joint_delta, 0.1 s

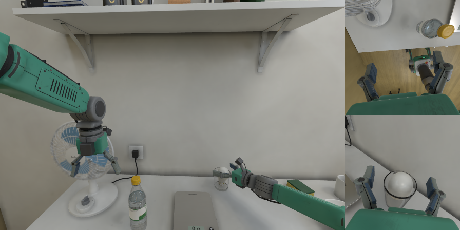R joints 65 40 102 60 8 -7 66, 807 -324 109, 88 43 -18, 44 -90 0, 110. L joints 140 -4 10 78 -4 -62 11, 589 199 259, 0 0 -100, 0 -100 0, 116. Torso joints 233. Base. Camera 138 -10 559, 97 -8 -23, -8 -100 0

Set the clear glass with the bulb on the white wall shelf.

R500500500500500500500506 B500500500
